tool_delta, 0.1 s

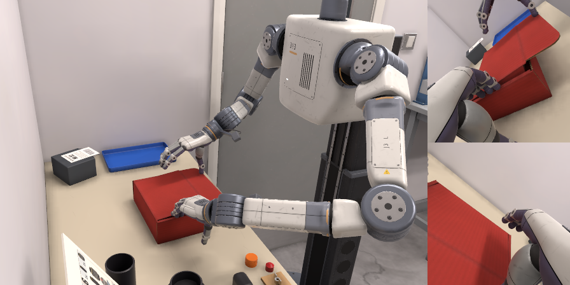R -77 589 1090, -32 93 -17, -82 -36 -44, 96, tips 17 -23 116, 21 115 119, 4 115 120, -12 116 116, -28 111 97. L -27 639 861, -21 94 27, 56 35 -76, 86, tips 15 4 125, 21 -96 125, 4 -98 125, -12 -98 122, -28 -98 106. Base. Camera 710, 2 41 91, 100 -4 0

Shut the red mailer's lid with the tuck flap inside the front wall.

R501495513499501498500t499499499i500500500m500500500r500500500l500501499 L499506508496501499486t500500500i500501500m499508501r500500500l499499500 B500500500
